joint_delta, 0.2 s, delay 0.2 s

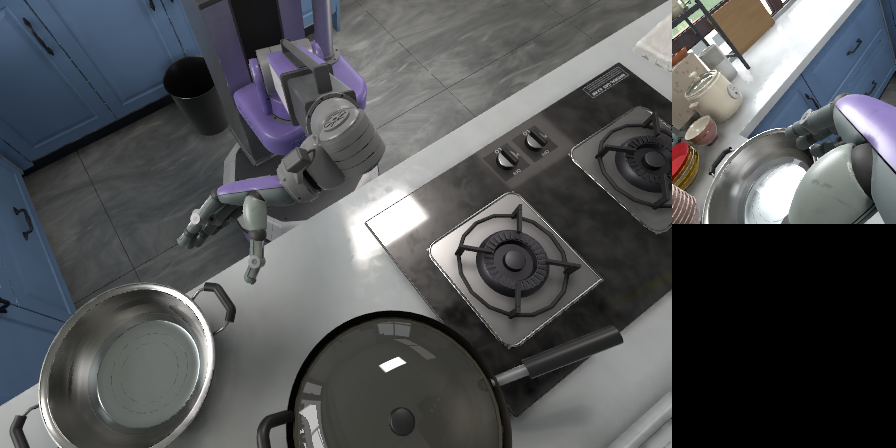R joints 17 125 168 -66 -98 138, 555 -367 1054, 47 -79 -40, -88 -45 -15, 93, tips 15 -10 122, 21 103 119, 4 105 123, -13 105 119, -28 101 98. Torso joints 264. Camera 814 -334 1574, -36 21 -91, 56 83 -3

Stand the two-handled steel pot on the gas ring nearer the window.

R533523489580529369481t500515500i500490503m500485500r500485500l501489506
